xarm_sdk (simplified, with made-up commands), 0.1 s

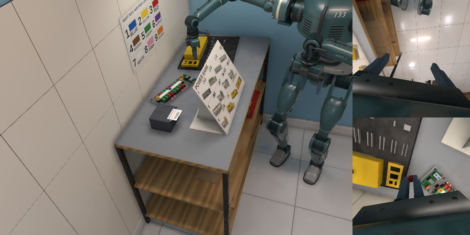R 319 -619 116, 0 0 -100, 58 81 0, 12. L 410 67 223, 0 0 -100, 0 100 0, 110. Base. Camera 1459 401 1044, -49 -55 -68, -66 74 -13
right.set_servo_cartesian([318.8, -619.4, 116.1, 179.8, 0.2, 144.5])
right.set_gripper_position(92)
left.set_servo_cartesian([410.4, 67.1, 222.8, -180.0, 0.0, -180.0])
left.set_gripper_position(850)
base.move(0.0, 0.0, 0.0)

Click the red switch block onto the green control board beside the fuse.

right.set_servo_cartesian([379.4, -628.7, 98.4, 180.1, 0.2, 165.9])
right.set_gripper_position(59)
left.set_servo_cartesian([410.7, 67.1, 222.7, -180.0, 0.0, -180.0])
